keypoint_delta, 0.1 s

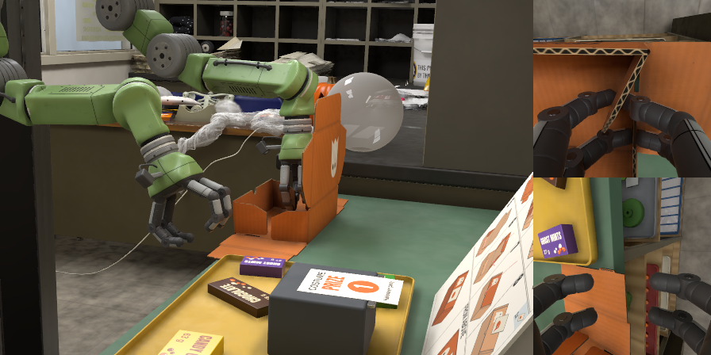R -97 339 1056, 47 85 -26, -80 53 28, 48, tips 19 -32 130, 18 32 130, -18 32 131, -18 -32 131. L 81 350 1330, 8 99 -14, 37 11 92, 0, tips 18 1 143, 18 -13 146, -18 6 135, -18 20 132. Base. Camera 369, 1 22 98, 100 -3 0

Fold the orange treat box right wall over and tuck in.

R507530496512489501515495494t499500500i500500500r500501499 L498510500500501500501501500t501485491i500514496m500510492r500494499 B500500500
